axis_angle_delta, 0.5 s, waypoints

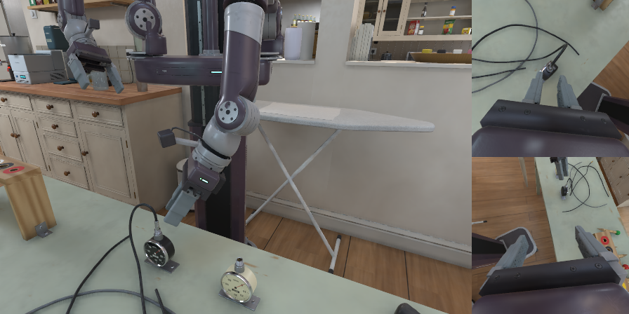R 258 -235 319, 41 55 -73, 90 -36 23, 94. L 539 62 122, 16 -53 -83, -95 -30 1, 31. Base. Camera 959 248 418, -92 -14 -38, -15 99 0

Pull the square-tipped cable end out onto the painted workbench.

right position: 0.0 0.0 0.0; rotation: 0.13 -0.98 0.18 0.1
left position: 1.0 -2.6 -1.8; rotation: -0.49 -0.55 -0.67 0.6; gripper: 2.4
